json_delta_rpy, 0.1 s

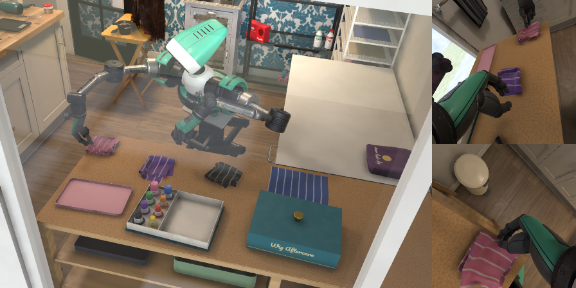R 683 -175 815, -27 58 -77, 33 -69 -64, 0, tips 15 43 125, 24 56 126, 6 59 125, -10 40 65, -21 39 58. L 491 227 920, 0 0 -100, -86 51 0, 19, tips 15 -30 124, 23 -63 125, 6 -64 125, -10 -40 66, -21 -39 59. Base. Camera 1626 1178 1993, -67 -46 -59, -60 79 7

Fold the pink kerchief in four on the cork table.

{"right": {"position": {"x": 0.8, "y": -1.8, "z": 1.0}, "ring": {"ring_x": 0.0, "ring_y": 0.0, "ring_z": -1.2}, "little": {"little_x": 0.1, "little_y": 1.0, "little_z": -1.2}}, "left": {"grip": 0.20}}
